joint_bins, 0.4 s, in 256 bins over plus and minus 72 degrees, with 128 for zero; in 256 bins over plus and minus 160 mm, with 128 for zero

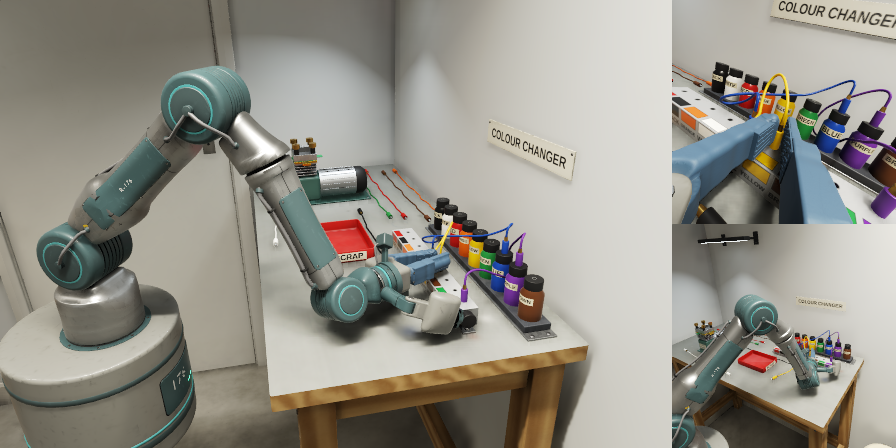R joints 12 42 112 126 72 19, 714 53 62, 78 63 -4, 63 -78 3, 8. Torso joints 36. Base. Camera 577 -801 506, -7 92 -39, 100 6 -4

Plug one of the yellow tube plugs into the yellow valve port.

128 128 128 128 128 128 66 128 128 128 128
